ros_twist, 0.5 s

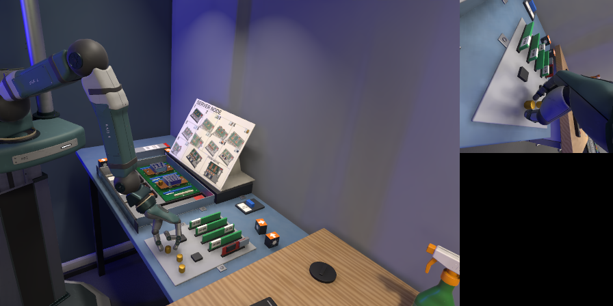R 579 136 879, 30 -27 -91, 74 68 4, 15, tips 15 26 124, 15 68 125, 7 43 75. Base. Camera 1090 -450 1548, -45 80 -40, 85 52 9

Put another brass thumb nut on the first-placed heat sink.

twist: {linear: {x: 0.000, y: 0.000, z: -0.001}, angular: {x: 0.00, y: 0.00, z: 0.00}}
gripper: {position: 0.007}
thumb: {thumb_x: 0.000, thumb_y: 0.012, thumb_z: 0.000}
index: {index_x: -0.001, index_y: -0.010, index_z: 0.001}
middle: {middle_x: 0.000, middle_y: 0.000, middle_z: 0.000}
cmd_vel: {linear: {x: 0.000, y: 0.000}, angular: {z: 0.000}}
